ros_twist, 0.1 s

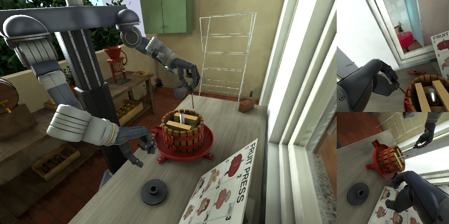R 534 -145 192, 41 12 -91, -21 98 4, 39, tips 15 20 124, 24 74 125, 7 74 125, -10 40 66, -21 39 59. L 467 203 287, 36 -9 -93, -83 -48 -28, 7, tips 15 -34 124, 24 -54 125, 6 -57 125, -10 -43 56, -22 -42 51. Base. Camera 841 -332 563, -60 60 -53, 74 66 -8

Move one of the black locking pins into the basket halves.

right_twist: {linear: {x: 0.000, y: 0.000, z: 0.000}, angular: {x: 0.00, y: 0.00, z: 0.00}}
right_gripper: {position: 0.039}
right_thumb: {thumb_x: 0.000, thumb_y: 0.000, thumb_z: 0.000}
right_index: {index_x: 0.000, index_y: 0.000, index_z: 0.000}
right_middle: {middle_x: 0.000, middle_y: 0.000, middle_z: 0.000}
right_ring: {ring_x: 0.000, ring_y: 0.000, ring_z: 0.000}
right_little: {little_x: 0.000, little_y: 0.000, little_z: 0.000}
left_twist: {linear: {x: -0.003, y: 0.000, z: -0.025}, angular: {x: 0.08, y: 0.16, z: 0.00}}
left_gripper: {position: 0.000}
left_thumb: {thumb_x: 0.000, thumb_y: 0.000, thumb_z: 0.000}
left_index: {index_x: 0.000, index_y: 0.000, index_z: 0.000}
left_middle: {middle_x: 0.000, middle_y: 0.000, middle_z: 0.000}
left_ring: {ring_x: 0.000, ring_y: 0.000, ring_z: 0.000}
left_little: {little_x: 0.000, little_y: 0.000, little_z: 0.000}
cmd_vel: {linear: {x: 0.000, y: 0.000}, angular: {z: 0.00}}
